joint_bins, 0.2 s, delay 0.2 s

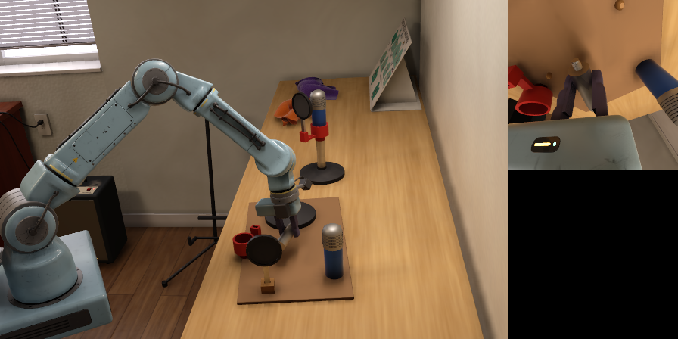R joints -10 51 -26 91 11 41 100, 646 -86 69, 10 -14 -98, 72 -68 17, 25. Torso joints 527. Base. Camera 167 -1253 851, 29 85 -43, 93 -36 -10

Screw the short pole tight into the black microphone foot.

118 126 126 136 107 107 104 45 128 128 128 128
